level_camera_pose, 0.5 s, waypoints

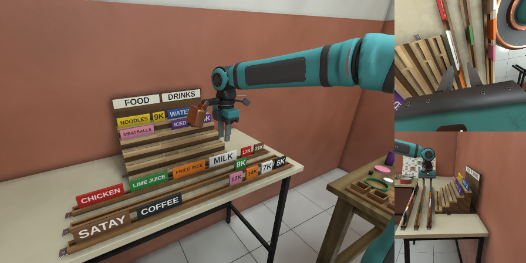R 99 323 689, 0 100 0, 45 0 -89, 32. Base. Camera 463, -1 40 92, 100 2 0
R525581422500600500545500411032 B500500500

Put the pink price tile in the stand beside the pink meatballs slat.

R533596394500600500545500411032
